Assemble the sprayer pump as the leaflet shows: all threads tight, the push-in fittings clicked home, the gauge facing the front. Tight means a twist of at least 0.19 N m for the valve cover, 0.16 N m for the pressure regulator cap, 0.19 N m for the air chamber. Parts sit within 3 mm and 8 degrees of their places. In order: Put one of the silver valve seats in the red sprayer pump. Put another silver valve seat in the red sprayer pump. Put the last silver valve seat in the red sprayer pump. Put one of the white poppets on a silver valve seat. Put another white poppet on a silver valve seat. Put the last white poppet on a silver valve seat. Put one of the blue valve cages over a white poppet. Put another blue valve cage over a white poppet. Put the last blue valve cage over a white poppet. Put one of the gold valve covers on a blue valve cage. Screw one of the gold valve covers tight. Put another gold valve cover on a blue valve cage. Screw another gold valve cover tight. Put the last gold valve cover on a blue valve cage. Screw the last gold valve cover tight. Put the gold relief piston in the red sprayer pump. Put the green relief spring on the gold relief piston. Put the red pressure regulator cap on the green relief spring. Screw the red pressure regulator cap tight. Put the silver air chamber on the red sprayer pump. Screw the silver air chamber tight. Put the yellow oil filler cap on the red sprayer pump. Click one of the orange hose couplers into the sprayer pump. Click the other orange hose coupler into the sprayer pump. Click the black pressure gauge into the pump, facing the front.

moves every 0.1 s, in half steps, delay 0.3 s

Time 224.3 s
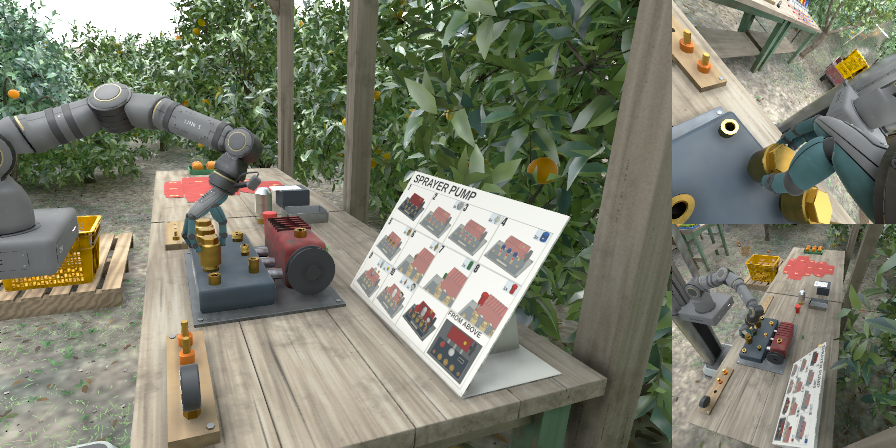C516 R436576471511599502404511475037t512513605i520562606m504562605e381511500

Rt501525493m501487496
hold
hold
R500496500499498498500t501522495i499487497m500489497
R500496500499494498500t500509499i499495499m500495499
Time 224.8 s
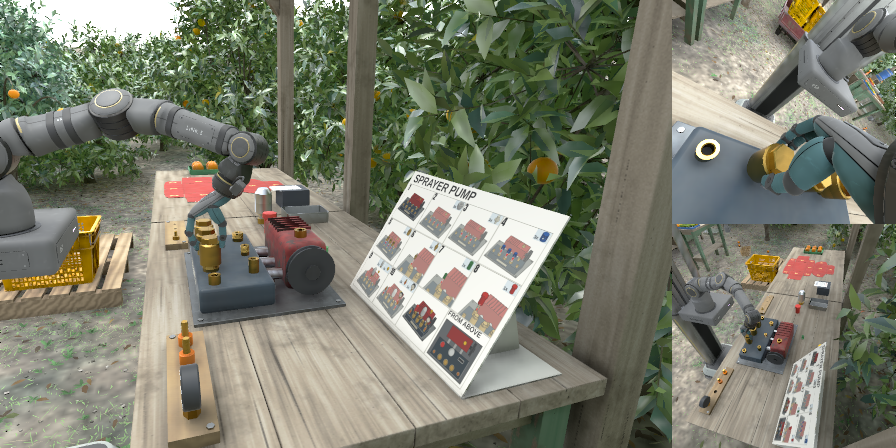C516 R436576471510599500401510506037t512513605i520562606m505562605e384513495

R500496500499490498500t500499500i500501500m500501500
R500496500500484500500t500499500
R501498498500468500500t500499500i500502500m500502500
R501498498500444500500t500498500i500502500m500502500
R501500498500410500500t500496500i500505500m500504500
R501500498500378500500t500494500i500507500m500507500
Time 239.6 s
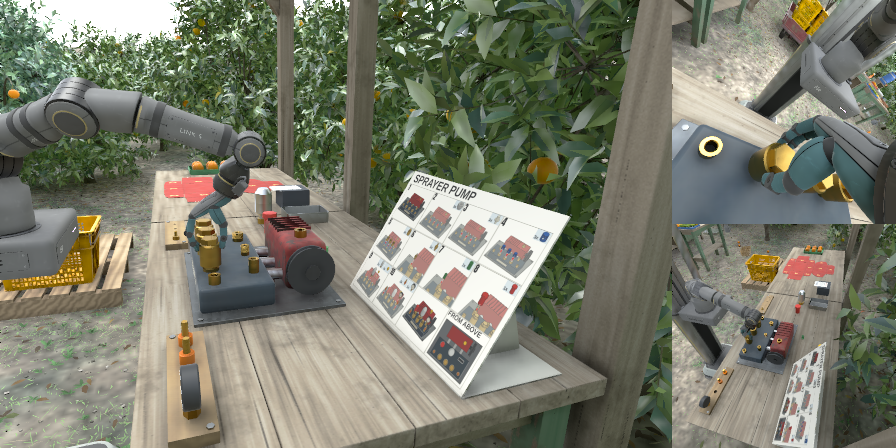C516 R436576471511599499401511503037t513514604i520564605m506564605e383509459

R501498504502636499500
R503498503502642499500e450454441
R503498503500646500500
R503498503501646502500
R504498501502646501500
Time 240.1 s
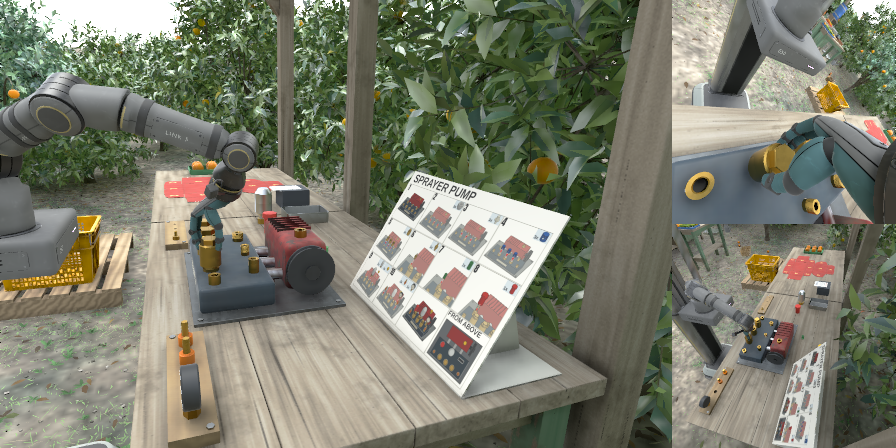C516 R436576471509599493427511568037t513514604i520563605m505564605e378505451

R504498501502646499500t502521495
R504498499500646500500
R504498499500646500500t502523494i499490498m500490497
R504498499500644500500t502526494i499489498m500489497
R503500497499644498500t502528492i499487497m500488496
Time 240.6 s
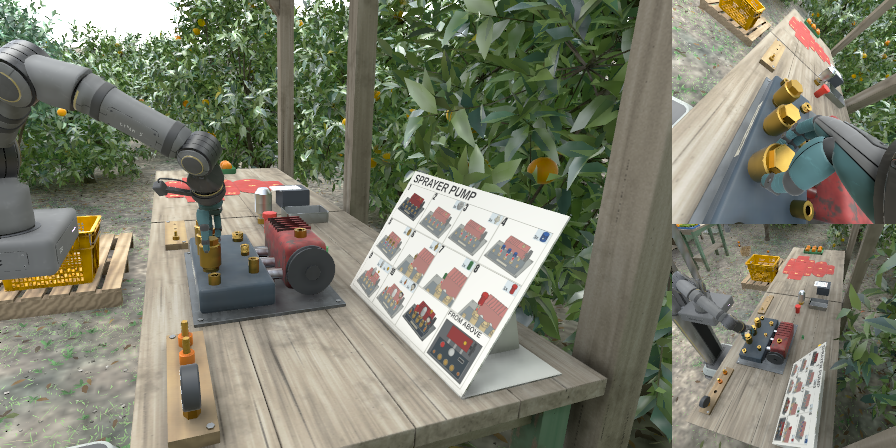C516 R436576471498599489518511598037t513513604i520563605m505563605e365490446

R501500498499638498500
R503500495499630498500t506528492i498488498
R503498495499616498500m499486496
R502496493499602498500t511527493
R504496493499576498500
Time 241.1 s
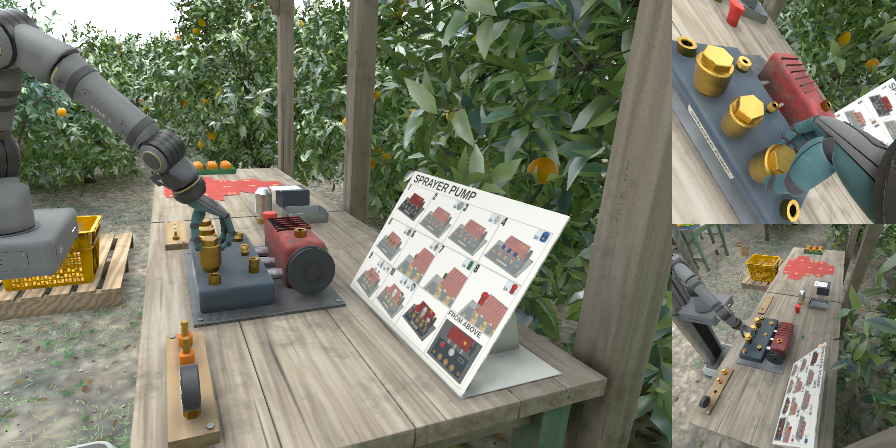C516 R436577472489599495591512540036t507514604i521562605m506564605e357478462

Rt513527492m499484495
Rt516527493i496488497
R501496498
Rt517528492m498486496
hold
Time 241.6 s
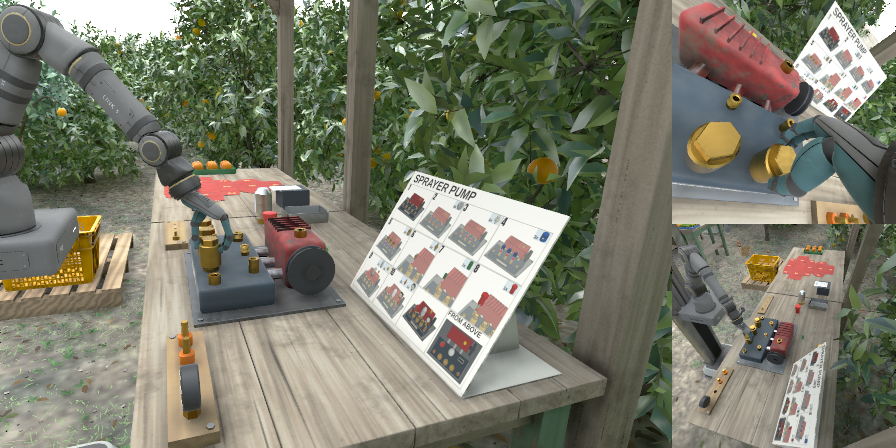C516 R436577471490599502599510487035t505515604i522562605m506564605e356476478

Rt516527492
R502496499t509513499i498494499m499493499
R502494499500502500500t499500500i501500500m501500500
R502492499500500500500t500499500i500501500m501501500
Rt500499500i500502500m501502500
Rt501499500i500502500m500502500
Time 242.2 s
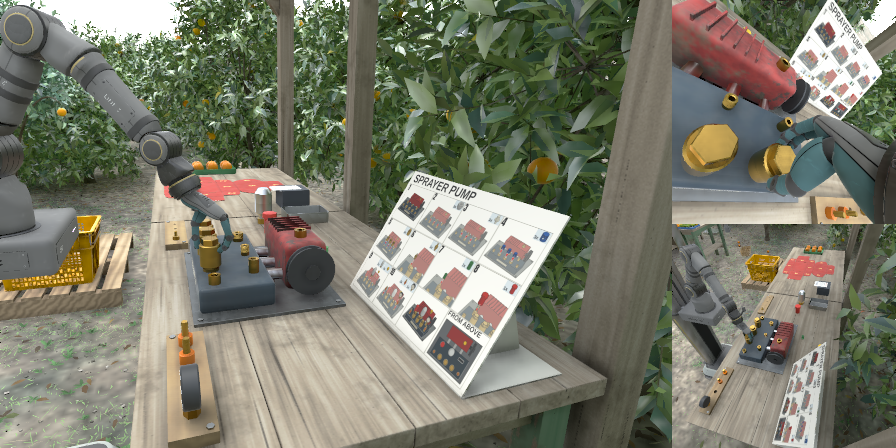C516 R437577471490599502598510485037t505514604i522562605m506564605e356476478

Rt501498500i500503500m500504500
R498484501t504491500i499508500m500509500
R497456503t506490500i499510500m499510500
R486428518t505494500m499506500
R470410542t504498500i499504500m499501500
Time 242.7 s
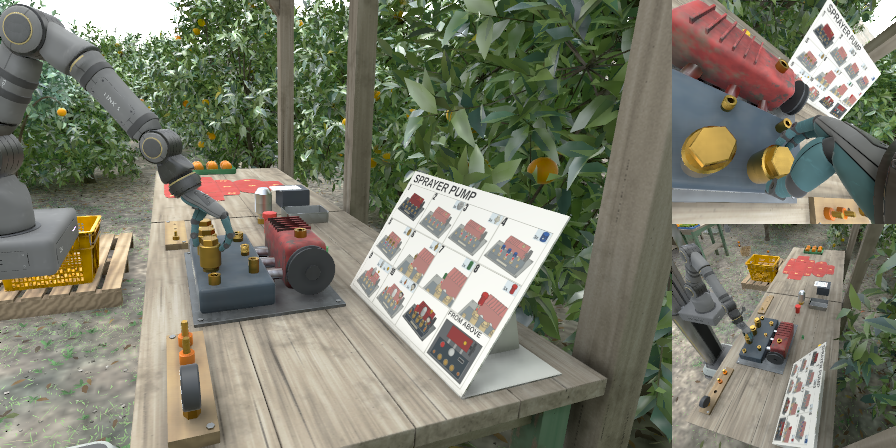C516 R437575471490599502598510486045t506510604i522567606m506569605e356475478

R452414572
R438430596i499500500m500499500
R427456612t501501500
R423478619500500500500
R422500623499498498500
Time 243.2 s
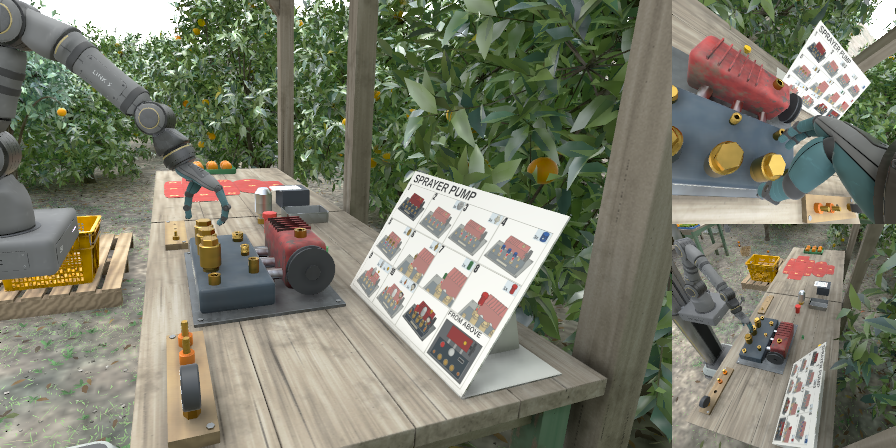C516 R430560481490599502598510486058t512504604i520575606m505574605e342470480

R423516625499498496500
R424532623500494494500
R426544622500492492500
R428554620500490492500
R431562617500488492500
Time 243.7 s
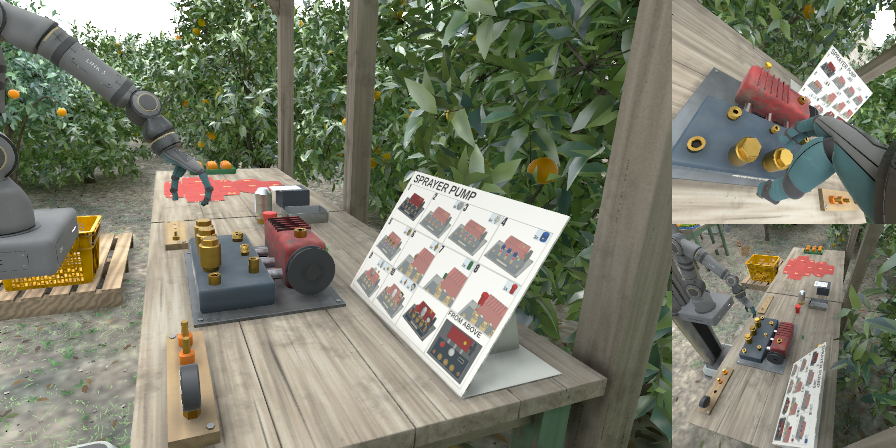C516 R413561508493600500599507488057t512504604i520574606m506574605e332468479

R432568614500486494500
R434572614502484493500e532518564
R434578612502486493500
R435580610503488495500
R441578600
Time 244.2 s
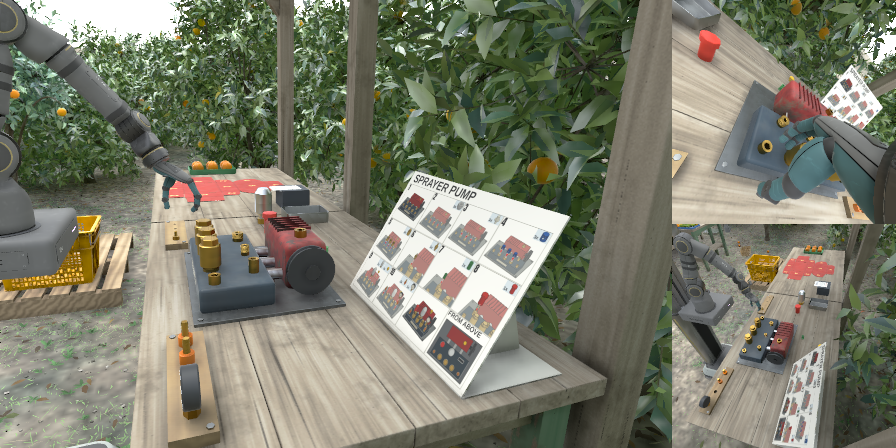C516 R401572528498600499600502496057t512504604i520574606m506574605e336470488

R448570587
R464554564
R479532537
hold
hold
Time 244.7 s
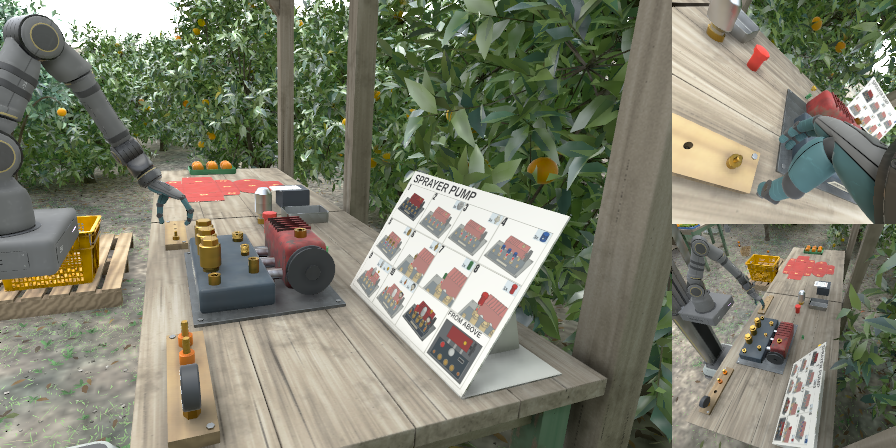C516 R390587548500600499600500501057t512504604i520574606m506574605e341476504

hold
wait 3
R503496497
hold
hold
hold
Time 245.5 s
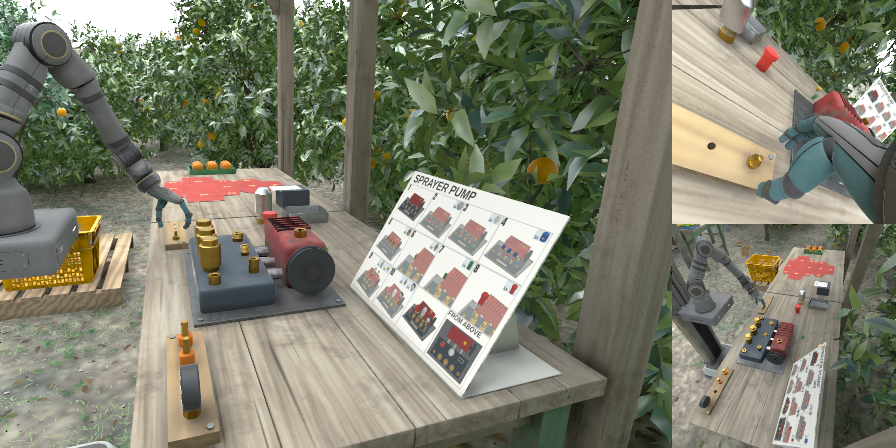C516 R389588550500600500600500501057t512504604i520574606m506574605e342478506

R502502499t500502500
R500520508t500506500i500495500m500495500
R500540515i500490500
R501552518t500506500m500495500
R500552516t500505500i500496500m500495500
R501538510t500504500i500497500m500495500
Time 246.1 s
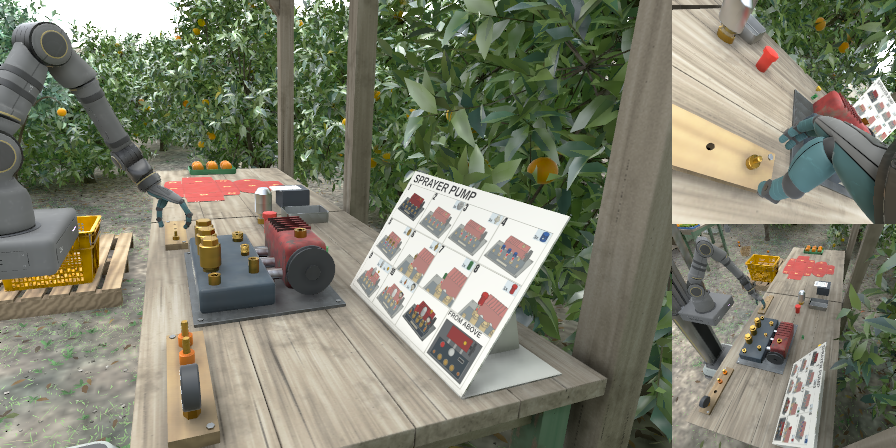C516 R389591551500600500600500501050t512508604i520570606m506571605e343479508

Rm500498499
Rt501511499i500493499m500495499
Rt500501500i500499500m500499500
Rt501509499i500495499m500494499
Rt500496500i500503500m500500501
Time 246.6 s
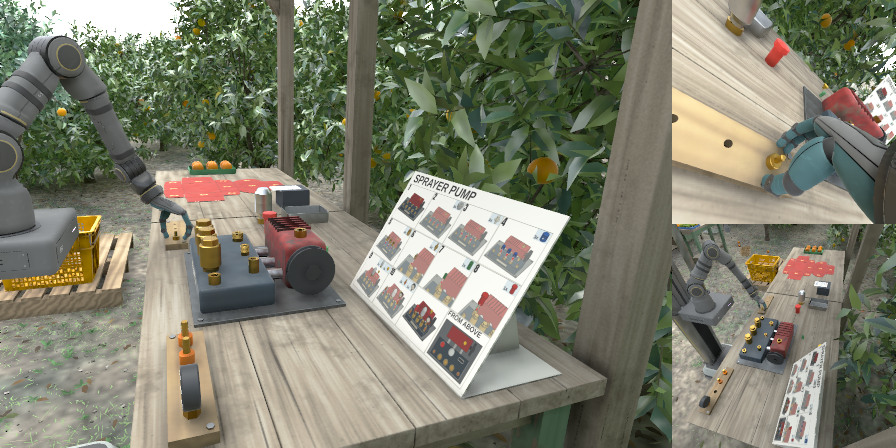C516 R389598553500600500600500501039t513513604i520564606m505566605e345484514

Rt500500501i500497500m500498500
Rt499502501i500496501m500496501
Rt500503500i500496500
Rt500505500i500495500m500495500
Rt500505500i500494500m500495500
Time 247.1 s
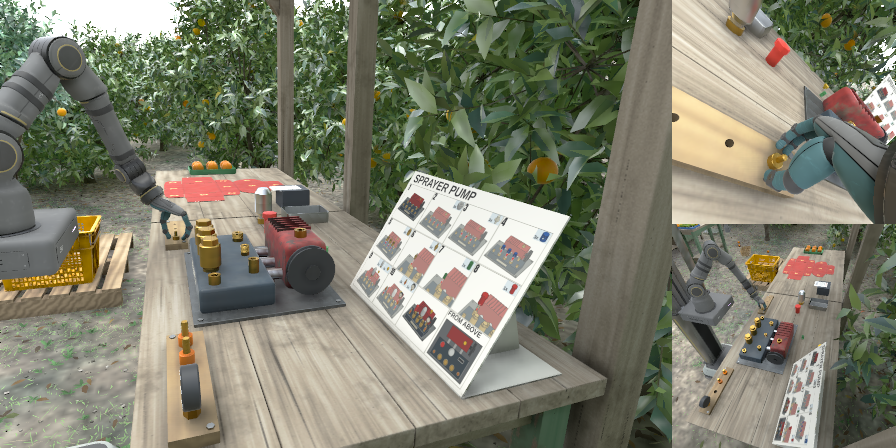C516 R389598553500600500600500501032t513517604i520561605m505562605e345484514

Ri500495500m500495500
Rt500504500i500494500m500495500
Rt500504500i500494500m500495500
Rt500505500i500496500m500495500
Rt500499500i500500499m500495500
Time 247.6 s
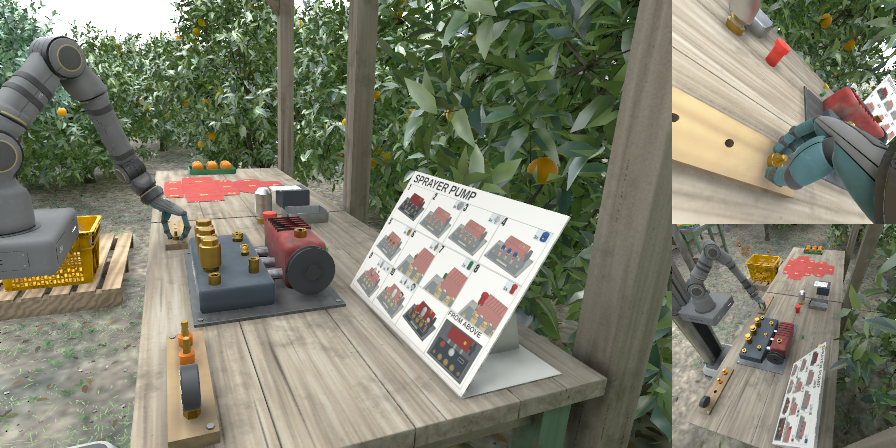C516 R389598553500600500600500501018t513524605i520553606m505554605e345484514

Rt500502500i500498499m500499500
Rt501509497i499493498m500497498
Rt501516495i498491498m500495497
R502500499
R502494499
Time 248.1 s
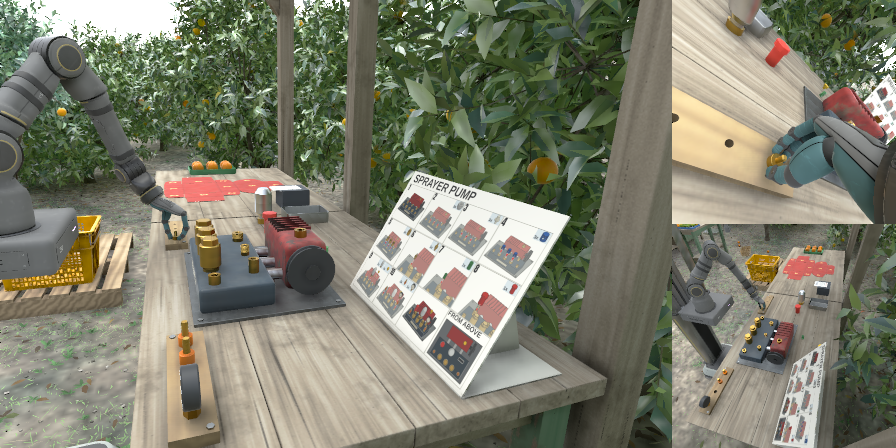C516 R389598553500600500600500501014t513523605i521551605m506550606e345484514

R502470499i498491497
R505440496t502514496
R525414485
R551404467500502500500t502515495m499494497
R578412451500506500500
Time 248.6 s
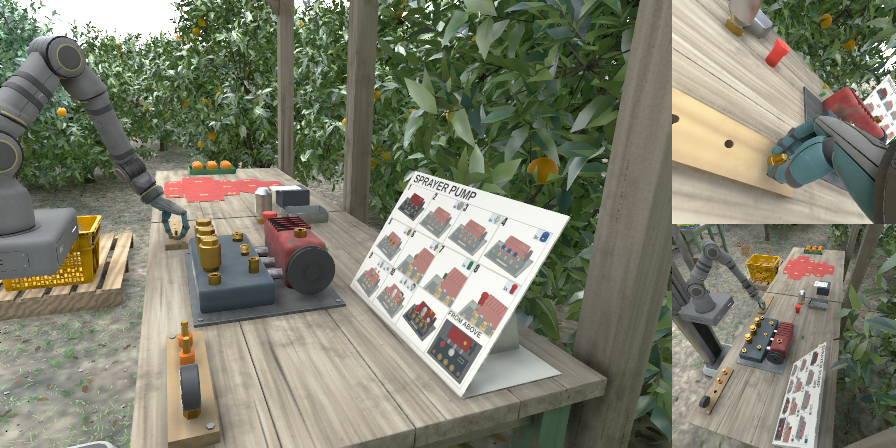C516 R389596553500600500600500501012t512526604i520550606m506550605e344482511

R597426440500510500500t502516495i498490497m499493497
R610444432500512500500t502518494i498489496
R619460427500514500500
R622472424499514498500m500493497
R624482424499516498500t503518494
